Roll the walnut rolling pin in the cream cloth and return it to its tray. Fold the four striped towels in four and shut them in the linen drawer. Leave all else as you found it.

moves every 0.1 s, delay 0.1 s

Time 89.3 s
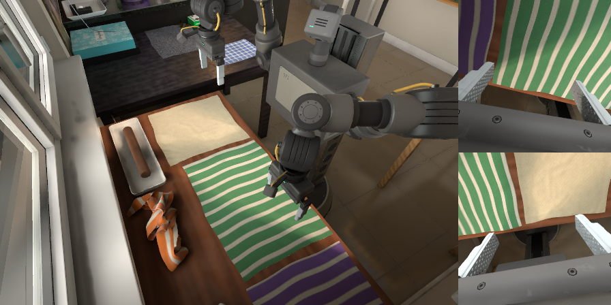C549 R486620442500600500450500586110e527555506 L538654339500600500450500586110e601581344

hold
R500498500 L500498500
R500493500e500493500 L500493500e500493500
R500486500e500486500 L500486500e500486500
R500479501e500479500 L500479501e500480500
R500475501e501478500 L500475501e500477501
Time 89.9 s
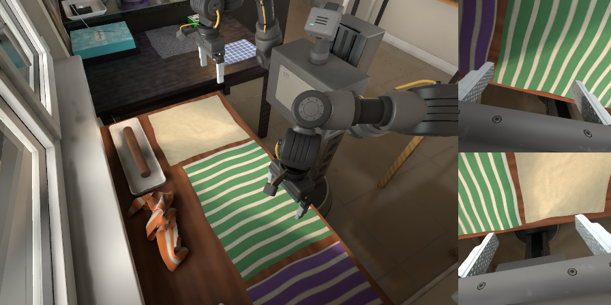C549 R486617442500600500450500586110e527553506 L538651338500600500450500586110e601578345

R500473500e502477499 L500473500e500475502
R500473500e501477499 L500473500e500475502
R500476500e500478500 L500476500e500477501
R500479500e499478500 L500478500e500478500
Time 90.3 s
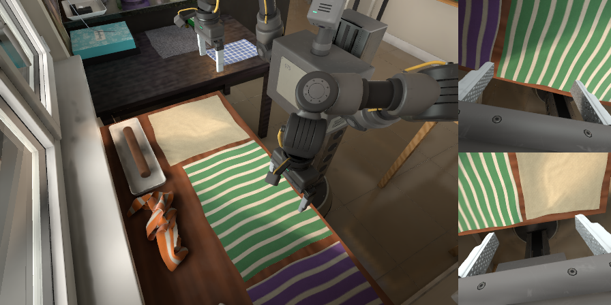C549 R486606442500600500450500586110e527544506 L538641339500600500450500586110e601568345

R500480500e500478500 L500479500e500479499
R500479500e500477500 L500479500e500478499
R500477500e500477500 L500477500e500477500
R501476501e500477500 L501476500e500477500
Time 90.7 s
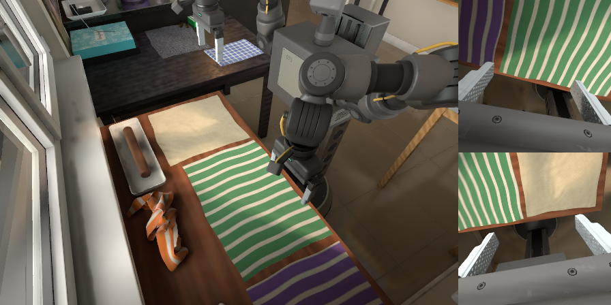C549 R486598442500600500450500586110e527535506 L538632339500600500450500586110e601559345

R501477501e500477500 L500476500e500477500
R500477500e500477500 L500478501e500477500
R500478500e500477500 L500478501e500477500
R500480500e499477500 L500480500e500479499
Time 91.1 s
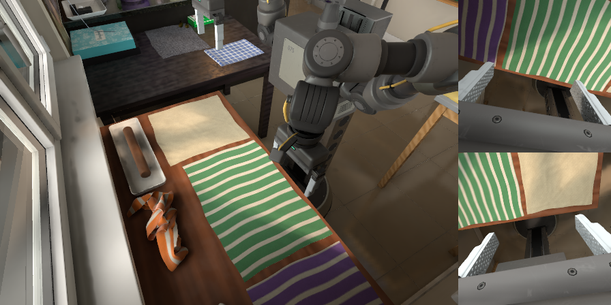C549 R486588442500600500450500586110e527526506 L538622339500600500450500586110e601550345

R500486500e497479501 L500485500e500482497
R500493500
L500498500
hold
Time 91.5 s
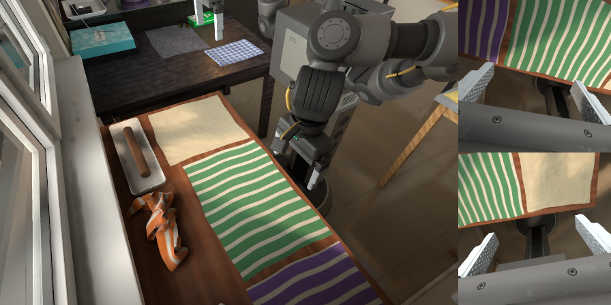C549 R486582442500600500450500586110e527518506 L538616339500600500450500586110e601543344

hold
hold
hold
R500500500
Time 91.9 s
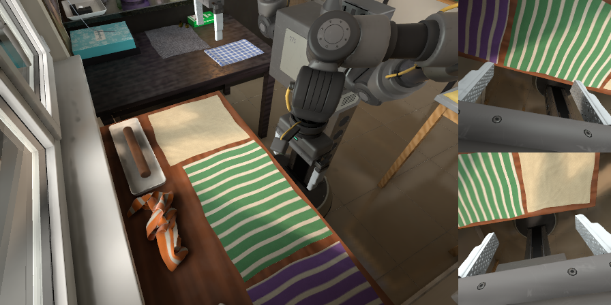C549 R486582442500600500450500586110e527518506 L538616339500600500450500586110e601543345

R499502497
R499506493499501500500
R499509489497502499500
R498513485496502499500
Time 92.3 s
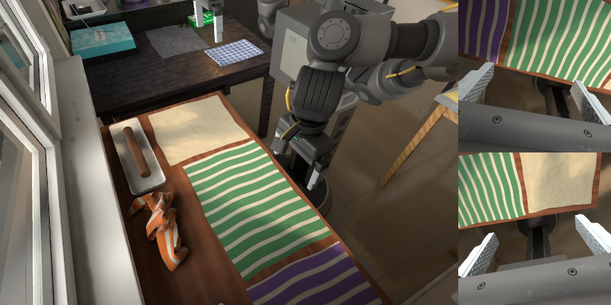C549 R486584440500600499450501587110e526518505 L538616339500600500450500586110e601543345

R498516481495503499500
R499520477495504499500e475508494
R500521473494505498500e471511494
R500523470492505497500e468514493
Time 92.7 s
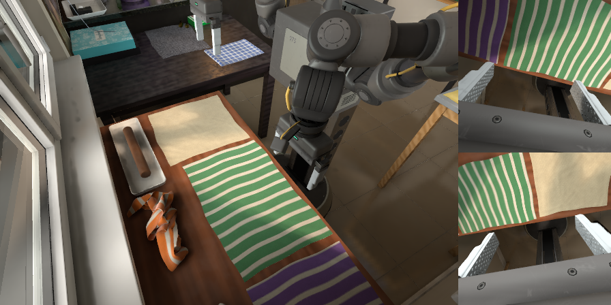C549 R485591432502600493454507589110e518521504 L538616339500600500450500586110e601543345

R501525467491507496500e465517494
R502525466489509496500e462519494
R503524464488510495500e460522494
R504523463487512493500e459527494
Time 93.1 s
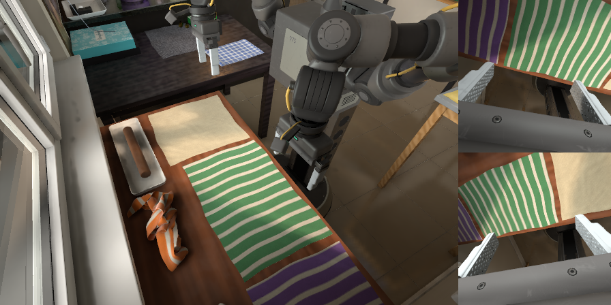C549 R486601419505598480465521591110e505527500 L538616339500600500450500586110e601543345

R504521463487514492500e457531494
R502519463486516491500e455536495
R500515464485519489500e455540497
R496512467484521488500e456544499
